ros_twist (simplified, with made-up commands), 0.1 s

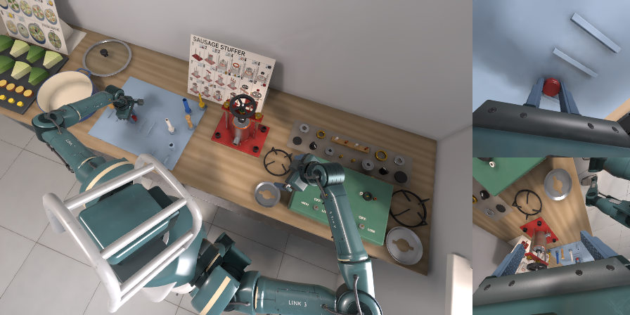R 441 -185 326, 10 41 -91, -100 2 -10, 110. L 316 606 23, 0 0 -100, -86 -51 0, 30. Base. Camera 137 -178 1081, 29 20 -93, 61 -80 2

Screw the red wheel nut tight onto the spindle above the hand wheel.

right_twist: {linear: {x: 0.000, y: 0.000, z: 0.000}, angular: {x: 0.00, y: 0.00, z: 0.00}}
right_gripper: {position: 0.110}
left_twist: {linear: {x: 0.000, y: 0.000, z: 0.060}, angular: {x: 0.00, y: 0.00, z: 0.00}}
left_gripper: {position: 0.000}
cmd_vel: {linear: {x: 0.000, y: 0.000}, angular: {z: 0.00}}
